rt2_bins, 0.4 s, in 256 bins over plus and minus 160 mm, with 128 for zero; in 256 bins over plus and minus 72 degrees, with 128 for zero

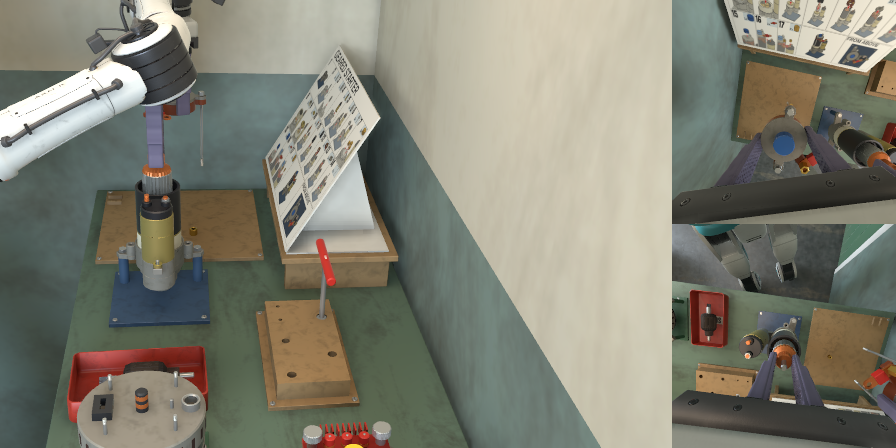R 450 1 261, 0 0 -100, 44 90 0, 27. L 570 186 278, 0 0 -100, -9 -100 0, 75. Base. Camera -68 -1226 846, 52 71 -47, 82 -56 7

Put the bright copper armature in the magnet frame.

0 128 128 121 128 128 128 255 128 128 128 128 128 128 125 128 128 128
